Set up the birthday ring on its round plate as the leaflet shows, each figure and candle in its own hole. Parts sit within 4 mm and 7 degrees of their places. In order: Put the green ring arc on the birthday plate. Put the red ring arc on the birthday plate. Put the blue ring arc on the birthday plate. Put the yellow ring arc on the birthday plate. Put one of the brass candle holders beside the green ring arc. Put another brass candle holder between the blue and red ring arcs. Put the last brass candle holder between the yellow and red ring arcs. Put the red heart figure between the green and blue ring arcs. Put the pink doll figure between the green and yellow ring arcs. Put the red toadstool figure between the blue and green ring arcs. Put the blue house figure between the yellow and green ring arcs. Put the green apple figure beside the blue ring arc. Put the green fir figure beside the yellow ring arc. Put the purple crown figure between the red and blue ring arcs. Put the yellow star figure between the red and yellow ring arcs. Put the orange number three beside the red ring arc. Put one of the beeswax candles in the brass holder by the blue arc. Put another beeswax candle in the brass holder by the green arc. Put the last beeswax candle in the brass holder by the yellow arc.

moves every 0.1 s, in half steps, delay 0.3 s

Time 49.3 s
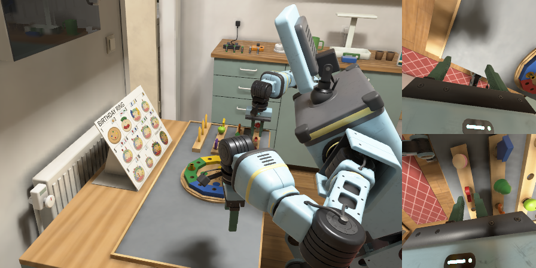C527 R567673601500600500402500521024e622619656 L525656441500600500495500600080e565612376

R500512500
R502526499500502500500
R502534499
R500534500
R500526500
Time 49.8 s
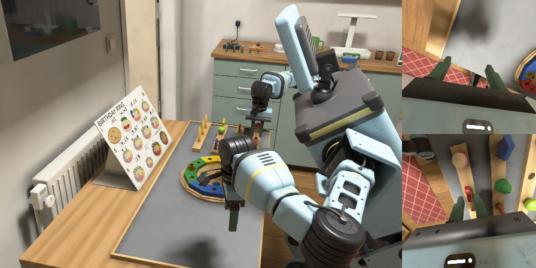C527 R567674601500600500402500521024e622619656 L525656441500600500495500600080e565612376

R500516500500500500476
R500508500
hold
hold
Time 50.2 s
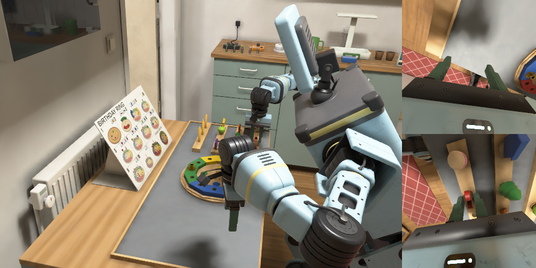C527 R568680601500600500402500522024e622621656 L525656441500600500495500600080e565612376

R500498500
R500486500
R499470498
R498450497
